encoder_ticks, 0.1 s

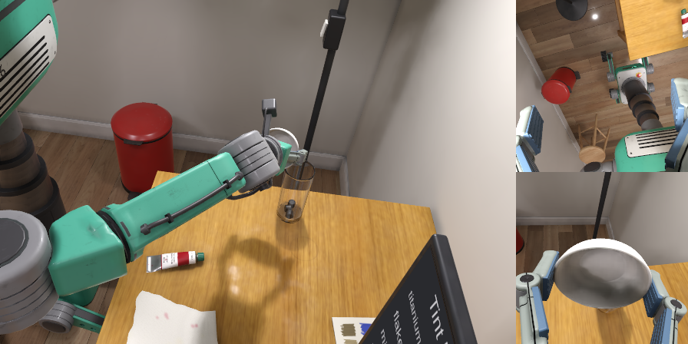R joints 92 31 85 83 -55 -36 -41, 632 -28 210, 22 81 -54, 97 -26 0, 83. L joints 154 12 45 69 -27 -98 36, 481 160 510, 0 0 -100, 0 -100 0, 116. Torso joints 238. Base. Camera 609 -657 769, -1 70 -71, 99 13 11
3098,2398,3017,2993,1427,1635,1585,83,3798,2180,2561,2834,1746,931,2453,116,238,0,0,2048

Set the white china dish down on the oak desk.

3176,2393,2938,3027,1389,1591,1678,73,3798,2180,2561,2833,1746,931,2453,116,238,0,0,2048
